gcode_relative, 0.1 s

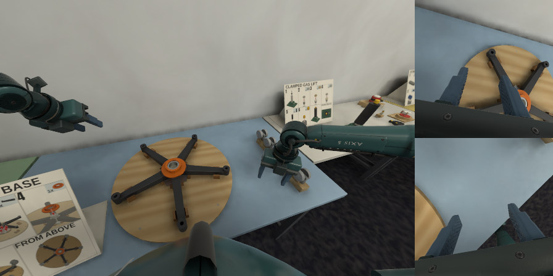R 408 -254 124, -1 1 -100, -42 -91 0, 72. L 512 379 306, 61 0 -79, 19 -97 15, 48. Base. Camera 115 -3 574, 77 -3 -64, -4 -100 0

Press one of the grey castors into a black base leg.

M100 (base) 0.4 0.2 0.0
